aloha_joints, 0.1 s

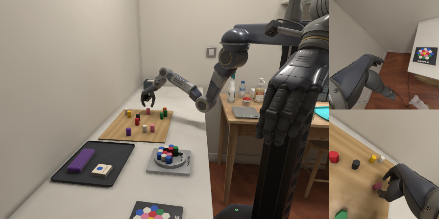R joints 91 34 -16 81 23 -79 -21, 229 -700 71, 0 0 -100, 61 -79 0, 19, tips 15 23 124, 15 71 125, 6 44 74, -10 40 66, -21 39 60. L joints 44 88 -52 89 62 -98 33, 559 239 353, 0 0 -100, -100 0 0, 96, tips 15 12 123, 21 -106 124, 4 -106 125, -13 -107 122, -28 -104 102. Torso joints 601. Base. Camera 957 401 522, -58 -74 -34, -79 62 -1
[0.773, 1.527, -0.912, 1.557, 1.081, -1.710, 0.574, 1.00, 0.015, 0.012, 0.123, 0.021, -0.106, 0.124, 0.004, -0.106, 0.125, -0.013, -0.107, 0.122, -0.028, -0.104, 0.102, 1.594, 0.591, -0.273, 1.408, 0.400, -1.371, -0.359, 0.20, 0.015, 0.023, 0.124, 0.015, 0.071, 0.125, 0.006, 0.044, 0.074, -0.010, 0.040, 0.066, -0.021, 0.039, 0.060, 0.601, 0.000, 0.000, 0.000]

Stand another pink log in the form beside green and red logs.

[0.773, 1.528, -0.912, 1.557, 1.081, -1.710, 0.574, 1.00, 0.015, 0.012, 0.123, 0.021, -0.106, 0.124, 0.004, -0.106, 0.125, -0.013, -0.107, 0.122, -0.028, -0.104, 0.102, 1.587, 0.567, -0.272, 1.387, 0.382, -1.325, -0.353, 0.20, 0.015, 0.023, 0.124, 0.015, 0.070, 0.125, 0.006, 0.044, 0.074, -0.010, 0.040, 0.066, -0.022, 0.039, 0.059, 0.601, 0.000, 0.000, 0.000]
